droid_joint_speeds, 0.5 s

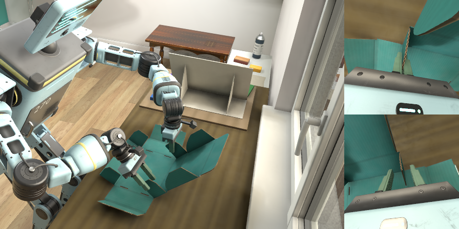R joints 100 33 -85 108 29 -78 79, 604 -121 77, 69 1 -73, 0 -100 -1, 45. L joints 112 23 -91 76 79 -82 55, 604 122 49, 7 0 -100, 0 -100 0, 2. Torso joints 353. Base. Camera 950 -975 1002, -26 79 -56, 93 35 7

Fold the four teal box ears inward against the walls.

[-0.12, 0.16, -0.16, 0.66, -0.41, -0.37, 0.36, 0.59, 0.00, 0.00, 0.00, 0.00, 0.00, 0.00, 0.00, 1.00, 0.000, 0.000, 0.000, 0.000]
